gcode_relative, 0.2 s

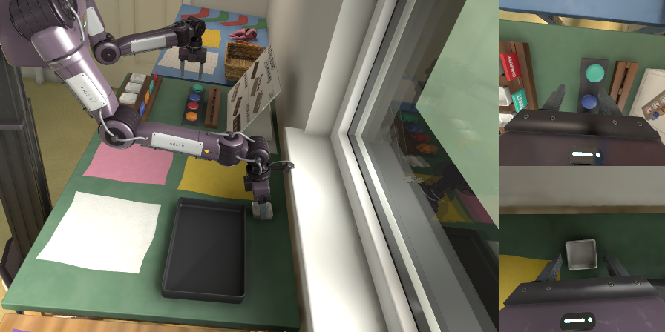R 623 -363 34, 24 -4 -97, -16 -99 0, 78. L 505 381 88, 0 -1 -100, 97 -25 0, 64. Base. Camera 246 -1150 846, 29 74 -61, 96 -25 16

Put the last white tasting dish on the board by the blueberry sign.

T1 G91 G1 X2.9 Y-0.9 Z-8.4
T2 G91 G1 X24.4 Y9.1 Z-6.4 A-0.1 B-0.2 C0.0 S61.1
